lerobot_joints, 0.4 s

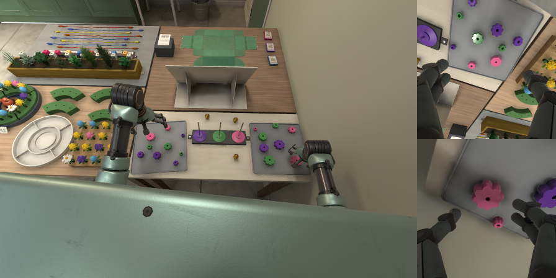R joints -1 17 79 4 -65 -44, 449 -411 60, 22 -22 -95, 71 70 0, 77, tips 0 -48 146, 12 46 147, -12 46 147. L joints 4 9 109 7 -107 -62, 451 290 230, 10 5 -99, -43 90 0, 112, tips 0 65 145, 12 -64 147, -12 -64 147. Torso joints 933. Base. Camera 114 6 873, 43 5 -90, 10 -99 0
{"right_j1.pos": -1.1, "right_j2.pos": 17.2, "right_j3.pos": 78.9, "right_j4.pos": 4.4, "right_j5.pos": -65.4, "right_j6.pos": -43.9, "right_grip.pos": 61, "right_thumb_x.pos": 0.0, "right_thumb_y.pos": -47.8, "right_thumb_z.pos": 145.7, "right_index_x.pos": 11.5, "right_index_y.pos": 46.1, "right_index_z.pos": 146.5, "right_middle_x.pos": -11.5, "right_middle_y.pos": 46.1, "right_middle_z.pos": 146.5, "left_j1.pos": 4.1, "left_j2.pos": 9.4, "left_j3.pos": 108.9, "left_j4.pos": 6.7, "left_j5.pos": -106.9, "left_j6.pos": -62.1, "left_grip.pos": 89, "left_thumb_x.pos": 0.0, "left_thumb_y.pos": 65.3, "left_thumb_z.pos": 145.4, "left_index_x.pos": 11.5, "left_index_y.pos": -63.6, "left_index_z.pos": 147.0, "left_middle_x.pos": -11.5, "left_middle_y.pos": -63.7, "left_middle_z.pos": 147.0, "t1.pos": 932.6, "forward.pos": 0.0, "left.pos": 0.0, "turn_left.pos": 0.0}

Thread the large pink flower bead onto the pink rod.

{"right_j1.pos": 0.7, "right_j2.pos": 15.7, "right_j3.pos": 71.9, "right_j4.pos": 3.1, "right_j5.pos": -60.1, "right_j6.pos": -44.4, "right_grip.pos": 53, "right_thumb_x.pos": 0.0, "right_thumb_y.pos": -42.8, "right_thumb_z.pos": 145.7, "right_index_x.pos": 11.5, "right_index_y.pos": 41.1, "right_index_z.pos": 146.5, "right_middle_x.pos": -11.5, "right_middle_y.pos": 41.1, "right_middle_z.pos": 146.5, "left_j1.pos": 4.1, "left_j2.pos": 9.5, "left_j3.pos": 108.9, "left_j4.pos": 6.8, "left_j5.pos": -107.0, "left_j6.pos": -62.1, "left_grip.pos": 89, "left_thumb_x.pos": 0.0, "left_thumb_y.pos": 64.9, "left_thumb_z.pos": 145.6, "left_index_x.pos": 11.5, "left_index_y.pos": -64.5, "left_index_z.pos": 147.2, "left_middle_x.pos": -11.5, "left_middle_y.pos": -64.5, "left_middle_z.pos": 147.2, "t1.pos": 932.6, "forward.pos": 0.0, "left.pos": 0.0, "turn_left.pos": 0.0}
